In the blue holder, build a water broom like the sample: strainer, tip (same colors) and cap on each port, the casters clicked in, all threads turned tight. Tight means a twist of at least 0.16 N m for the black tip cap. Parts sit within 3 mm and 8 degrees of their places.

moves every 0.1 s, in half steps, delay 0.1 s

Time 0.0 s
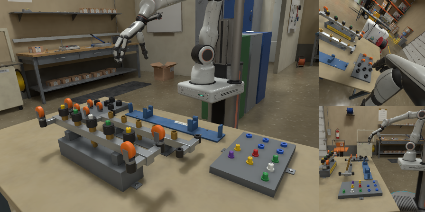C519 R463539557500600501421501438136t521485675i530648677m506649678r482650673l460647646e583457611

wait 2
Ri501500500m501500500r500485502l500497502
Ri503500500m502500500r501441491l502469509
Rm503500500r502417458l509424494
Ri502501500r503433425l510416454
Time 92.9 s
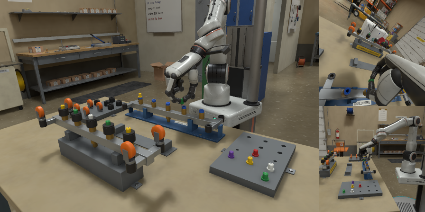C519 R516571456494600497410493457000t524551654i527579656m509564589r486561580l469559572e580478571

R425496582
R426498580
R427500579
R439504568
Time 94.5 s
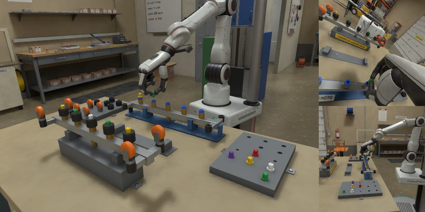C519 R490572485494600498410494457000t525550655i526579657m509564590r486561580l469559572e588478577

R499506502498500499500
R499512502
R499514502
R499512502
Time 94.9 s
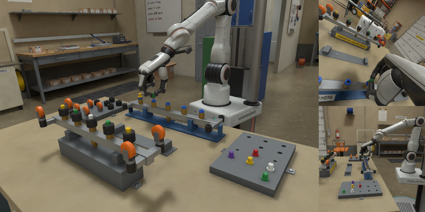C519 R489574485495600498410494457000t525550655i526579657m509564590r486561580l469559572e588478577

R499510502
R499508502
R502508501
R502508501
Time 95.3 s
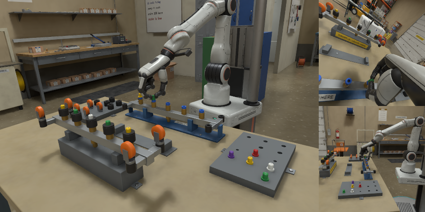C519 R489576485495600498410494457000t525550655i526579657m509564590r486561580l469559572e587478576

hold
R499504502t501505498i501495497
Ri501494497
Rt501506498i501493497m500500499
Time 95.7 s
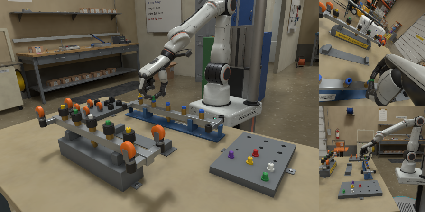C519 R489576485495600498410494457000t525550654i526579657m509564590r486561580l469559572e587478576

Rt501505498i501495497
Rt500502499i500498499m500501500
Rt500499500i500501500m500500501
Rt500498500i500502500
Rt500498500i500502500
Rt500497500i500502500
Rt500494501i499507500m500499502r500499502l500499502
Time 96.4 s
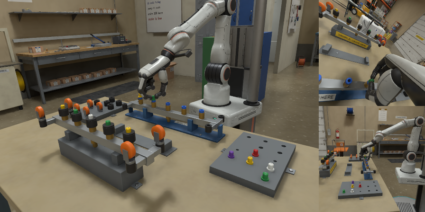C519 R489577485495600498410494457003t524548653i526581656m509564590r486561580l469559572e587478576

Rt500490502i499509500m500499507r500500505l500499504
Rt500490502i499507500m500500508r500497508l500498504
Rt500497500m500500509r500499504l501498507
R502494501t500503499m500499507r500496506l501498506
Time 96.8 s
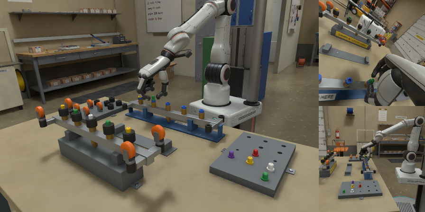C519 R489577485495600498410494457017t524538655i525590656m509563598r486559586l469557577e587478576

R502476501t500504500m499499506r500497505l500501504
R503456495t500503500r500498504l500500502
R527460468m500500502r500500502l501500502
R551476436r500501502
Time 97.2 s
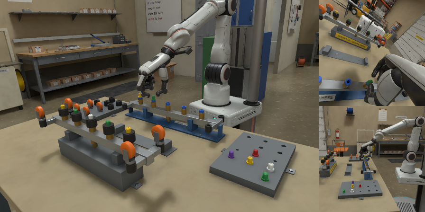C519 R490572484494600498410494457013t524542655i525591656m509562605r486556592l469557582e588478577

R565490419l501499501
R567496415l500499501
R568500414
R568502414
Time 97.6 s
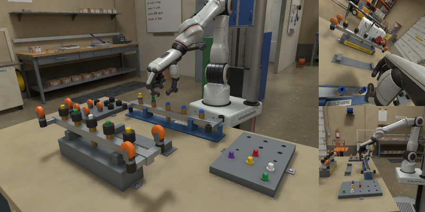C519 R504569466493600498410493457012t524543654i525591656m509562605r486557593l470555584e582478573

R568504414498498499500
R570506415
R569506416498500499500
R566506417
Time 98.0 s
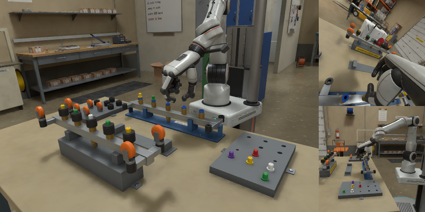C519 R520570447493600498410493457012t524543654i525591656m509562605r486557593l469555584e578478561

R567508415498498499500
R566510417
R566510417
R568510418497500501500
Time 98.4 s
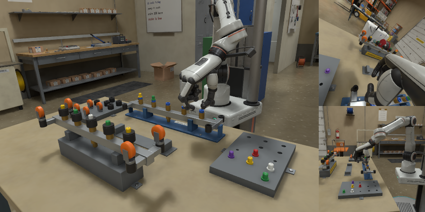C519 R534572428492600498410492457012t524543654i525591656m509562605r486557593l469555584e577480545

R568512418
R566514417
R566516417
R565516419
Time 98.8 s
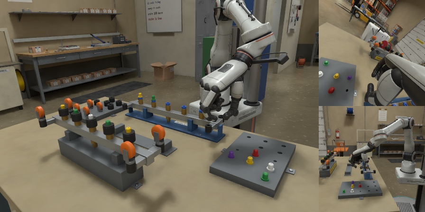C519 R550575409491600497410491458012t524543654i525591656m509562605r486557593l469555584e580487528

R565520419
R564524420
R563530422497498501500
R559536427
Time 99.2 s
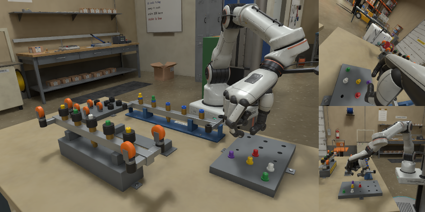C519 R564580391492600497410491458012t524543654i525591656m509562605r486557593l469555584e586499510

R545544444
R529544464
R513526485
hold
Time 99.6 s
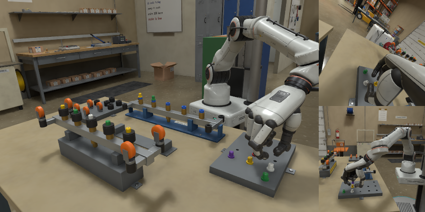C519 R573589380491600497410491457012t524543654i525591656m509562605r486557593l469555584e589507502

hold
R498498503500500500500
hold
R501498503
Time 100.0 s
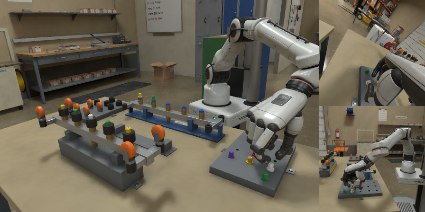C519 R573590380491600497410490457012t524543654i525591656m509562605r486557593l469555584e590508501

R501498503
R496506502
R491514499
R493518500
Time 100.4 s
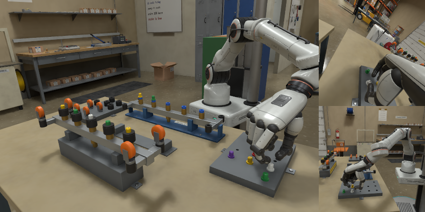C519 R573591379491600497410490457012t524543654i525591656m509562605r486557593l469555584e589508501

R499518502
R501514503
R501510503
hold
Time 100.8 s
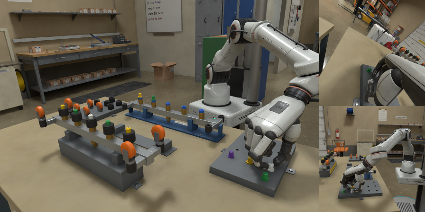C519 R572595379491600497410490457012t524543654i525591656m509562605r486557593l469555584e589509500

hold
hold
R499498502
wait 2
R499496504
hold
